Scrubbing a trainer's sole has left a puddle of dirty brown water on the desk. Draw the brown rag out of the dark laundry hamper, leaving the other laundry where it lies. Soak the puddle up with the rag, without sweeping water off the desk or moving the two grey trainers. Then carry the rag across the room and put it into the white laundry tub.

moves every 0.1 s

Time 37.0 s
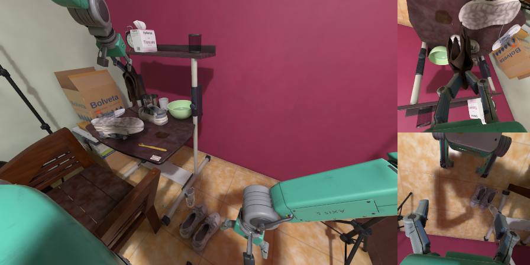C534 R535636290500600500415500553116e595527267 L422525407494576564400500491007e429457291 E532534

L504508503497500500500
L508519509494501500500
L512531516490502499500
L515538520488503499500
L516542522487503499500
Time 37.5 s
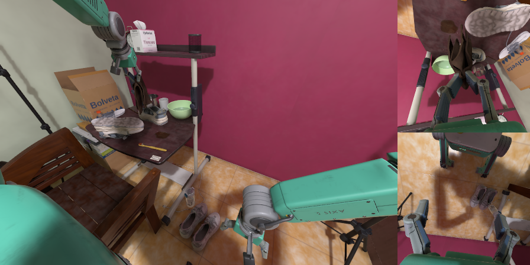C534 R535636290500600500415500553116e595527267 L426537413496584554400499494007e430462304 E532534

L517543522487503499500
L516543521486503499500
L516544520486503499500
L514544518487503499500
L512544514489502499500
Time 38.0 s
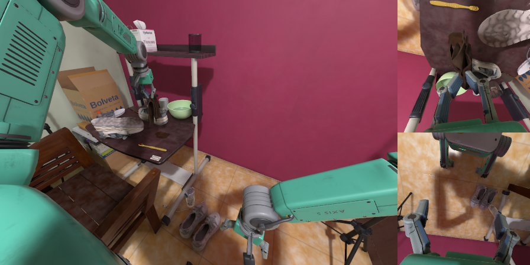C534 R535636290500600500415500553116e595526266 L435564426500596528400500500007e432480327 E532534

L508543509493501500500
L505542505498501500500
L503541502
L502542500
L501543499
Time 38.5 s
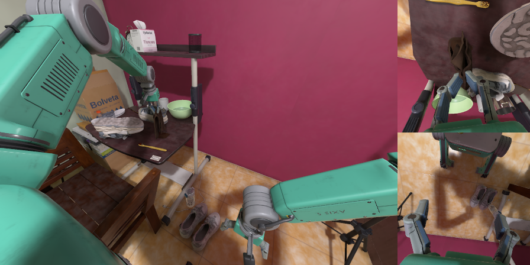C534 R535635290500600500415500553116e595526266 L437587429500597524400500501007e435494338 E532534

L500542498
L500540498
L501537498
L500531499
L500525499
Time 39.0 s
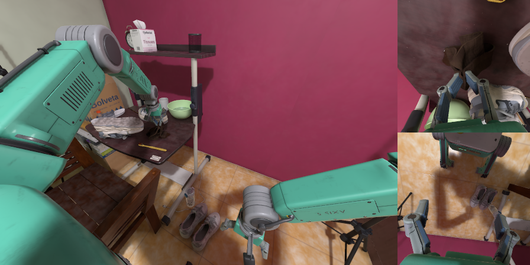C534 R535635290500600500415500553116e595526266 L437608428500597525400500501007e435505344 E532534

L501520498
L501519498
L500518499
L499516498
L500508498
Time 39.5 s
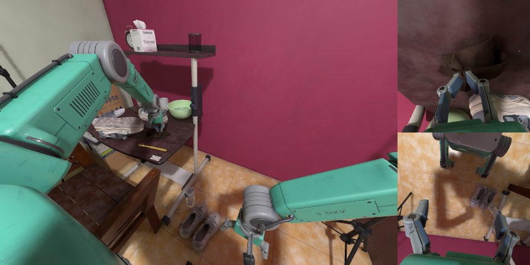C534 R535635290500600500415500553116e595526266 L437618428500597525400500501007e436512347 E532534

hold
L501498499
hold
L500499498
L495499492
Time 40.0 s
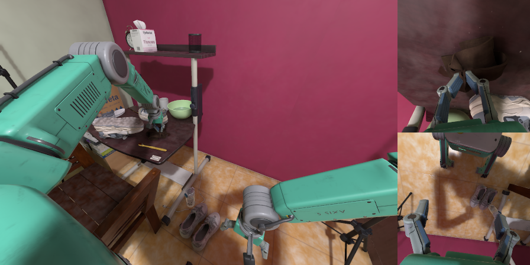C534 R535635290500600500415500553116e595526266 L437618428500597525400500501007e436513347 E532534

L492500486
L496500484
L504501486
L513500493
L518500500
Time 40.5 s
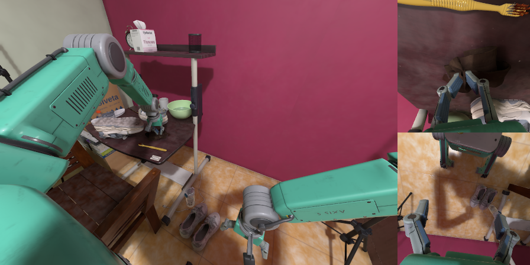C534 R535635290500600500415500553116e595526267 L438619423500597525400500501007e436509346 E532534

L518499508
L514498513
L508497516
L502497518
L494497517
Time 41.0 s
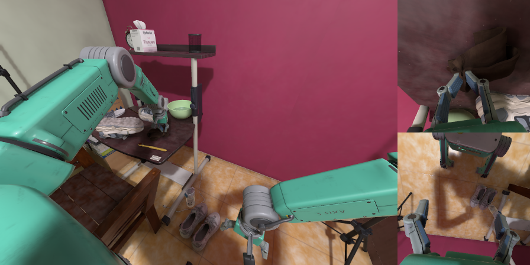C534 R535635290500600500415500553116e595526267 L443619431500597525400500501007e440515348 E532534

L488498515
L484497509
L481498504
L480498497
L482499491
